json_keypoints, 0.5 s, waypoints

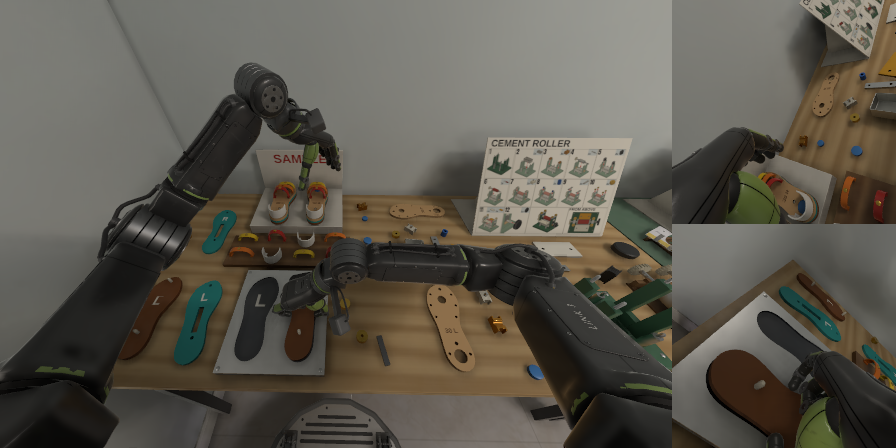R 331 82 20, 2 -2 -100, -3 100 -3, 33, tips 16 15 109, 16 79 109, 6 45 63, -10 43 56, -22 42 51. L 571 47 251, 0 0 -100, -76 65 0, 96, tips 15 12 123, 21 -106 124, 4 -106 125, -13 -107 122, -28 -104 102. Base. Head 1 44. Camera 105 2 543, 72 1 -70, 2 -100 0
{"right": {"points": [328.5, 84.9, 139.9, 331.9, 55.7, 20.6, 330.4, 108.3, 19.3], "thumb": [16.4, 14.6, 109.3], "index": [15.5, 79.0, 109.0], "middle": [6.1, 45.4, 63.1], "ring": [-10.4, 43.0, 56.4], "little": [-22.1, 42.1, 51.3]}, "left": {"points": [571.0, 46.8, 370.6, 527.0, 84.9, 250.7, 615.3, 9.7, 250.5], "thumb": [15.0, 12.0, 123.1], "index": [21.1, -105.7, 124.2], "middle": [4.0, -106.2, 125.3], "ring": [-12.5, -106.9, 121.5], "little": [-28.1, -104.4, 102.2]}, "base": [0.0, 0.0, 0.000], "head": [0.017, 0.771]}

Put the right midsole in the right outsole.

{"right": {"points": [328.6, 84.6, 158.9, 332.0, 52.3, 39.8, 330.4, 109.7, 38.1], "thumb": [15.8, 11.1, 114.5], "index": [15.4, 83.7, 115.4], "middle": [6.1, 43.3, 70.4], "ring": [-9.9, 40.3, 60.5], "little": [-21.6, 40.5, 55.5]}, "left": {"points": [571.1, 47.0, 370.6, 527.1, 85.2, 250.7, 615.4, 10.0, 250.5]}}
